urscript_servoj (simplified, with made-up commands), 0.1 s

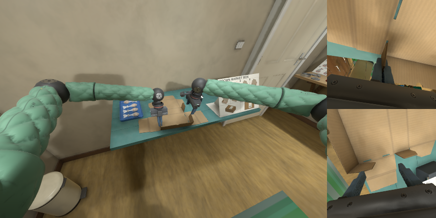R joints 86 44 -92 110 75 -77 -40, 778 -136 119, 23 7 -97, 93 28 24, 82. L joints 87 37 -102 106 105 -79 83, 664 73 50, -34 -11 -93, 29 -96 0, 2. Torso joints 623. Base. Head 4 39. Camera 149 12 614, 77 6 -63, 8 -100 0
right: servoj([1.5010, 0.7729, -1.6099, 1.9170, 1.3019, -1.3409, -0.6900])
right: rq_move(65)
left: servoj([1.5249, 0.6373, -1.7849, 1.8436, 1.8332, -1.3794, 1.4406])
left: rq_move(250)
set_torso([0.623])
set_base([0.000, 0.000, 0.0000])
set_head([0.0764, 0.6777])

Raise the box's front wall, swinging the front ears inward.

left: servoj([1.4779, 0.6250, -1.7535, 1.7456, 1.9812, -1.4475, 1.3436])
left: rq_move(255)
set_base([0.000, 0.000, -0.0003])
